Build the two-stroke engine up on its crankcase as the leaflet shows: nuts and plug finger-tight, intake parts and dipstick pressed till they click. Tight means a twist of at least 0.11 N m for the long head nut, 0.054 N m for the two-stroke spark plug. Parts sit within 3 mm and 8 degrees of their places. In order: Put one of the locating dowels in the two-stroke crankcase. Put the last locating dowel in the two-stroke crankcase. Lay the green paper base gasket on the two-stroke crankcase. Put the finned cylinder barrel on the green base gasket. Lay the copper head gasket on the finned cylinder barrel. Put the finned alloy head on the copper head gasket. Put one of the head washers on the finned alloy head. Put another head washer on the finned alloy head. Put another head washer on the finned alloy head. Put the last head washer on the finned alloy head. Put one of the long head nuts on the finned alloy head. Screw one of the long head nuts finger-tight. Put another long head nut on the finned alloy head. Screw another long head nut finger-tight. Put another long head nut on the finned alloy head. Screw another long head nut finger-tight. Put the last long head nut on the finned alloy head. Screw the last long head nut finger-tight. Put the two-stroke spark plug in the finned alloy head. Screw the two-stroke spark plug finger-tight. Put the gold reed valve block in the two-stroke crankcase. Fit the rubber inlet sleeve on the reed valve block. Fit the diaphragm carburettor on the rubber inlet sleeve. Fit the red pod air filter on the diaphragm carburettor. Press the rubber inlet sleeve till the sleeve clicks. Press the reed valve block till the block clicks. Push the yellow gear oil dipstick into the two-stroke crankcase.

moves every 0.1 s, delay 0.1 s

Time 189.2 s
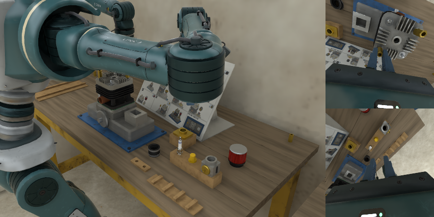C528 R515598435501600500510500401022e510547361 L465606514500600500442500581013e407542560

L501500500500557499500
L501500500500557500500
L501500500499557500500
L501500500499557499500
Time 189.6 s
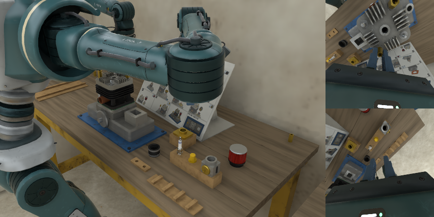C528 R515598435501600500510500401022e510547361 L465606514500600499523500597013e406544560

L501500500499557499500e498499501
L501500500500557500500
L501500500500556500500
L500500500499558500500
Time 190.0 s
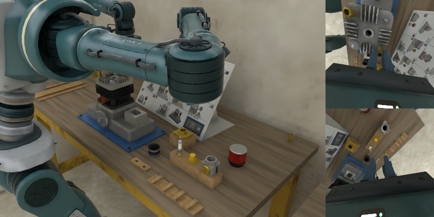C528 R515598435501600500510500401022e510548361 L465606514500600499588501548013e406544560

L500500500499558500500
L500500500499556500500
L500500500499556500500e500498500
L500500500500558500500
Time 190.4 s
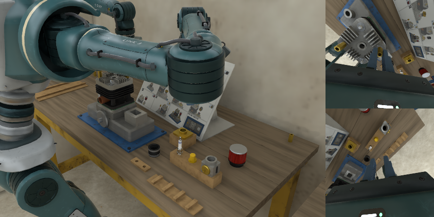C528 R516598435501600500510500401022e510548361 L465606514499600499594500466013e406544560

L500500500500557500500
L500500500500557500500
L500500500500557500500
L500500500500557500500
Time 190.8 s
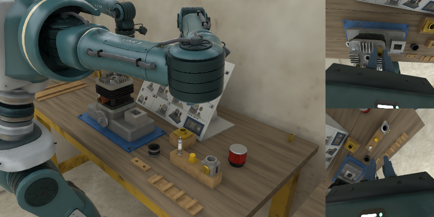C528 R516598435501600500510500401022e510548361 L465607514499600500537500407013e407545560

L500500500500557500500
L500500500500555500500e500498500
L500500500500546500500
L500500500500533500500
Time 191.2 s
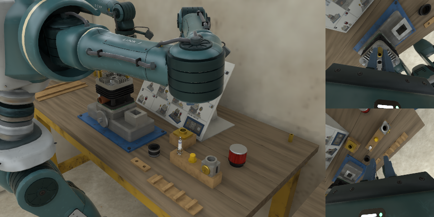C528 R516598435501600500510500401022e510547361 L465607514499600501456500410013e407545560

L500500500499518500500
hold
hold
hold
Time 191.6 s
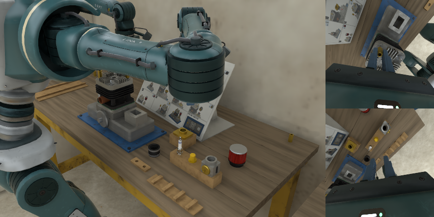C528 R516598435501600500510500401022e510547361 L465607514499600500447500415013e407545560

L500500500500500500514
L500500500500500500508
hold
hold
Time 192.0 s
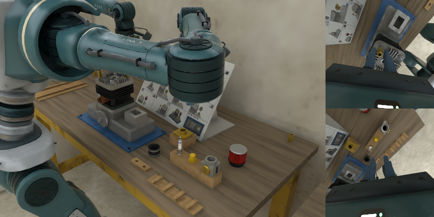C528 R516598435501600500510500401022e510547361 L465607514499600500447500415021e407545560

L500500500500493500500
L500500500500482499500
L500500500500467499500
L500500500500453500500
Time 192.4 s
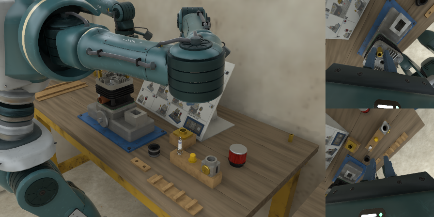C528 R516598435501600500510500401022e510547361 L465607514500600500471500404021e406545560

L500500500500444500500
L500500500500442500500e500498500
L500500500499442500500
L500500500500441500500
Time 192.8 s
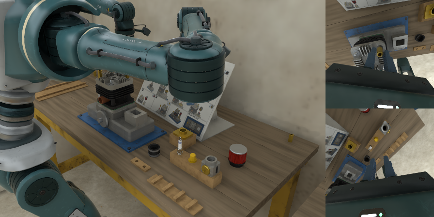C528 R516598435501600500510500401022e510547361 L465606514500600500552500415021e407545560

L500501500500441500500
L500500500500442500500e501497499
L500500500500442500500
L500500500500441500500
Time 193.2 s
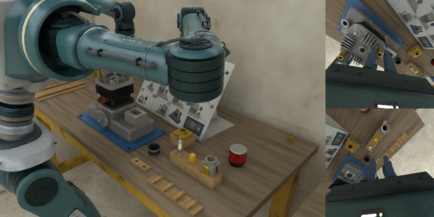C528 R516598435501600500510500401022e510547361 L465607514500600500599500485021e407544560

L500500500500441500500
L500500500500441500500
L500500500500441500500
L500500500500441500500e500496500
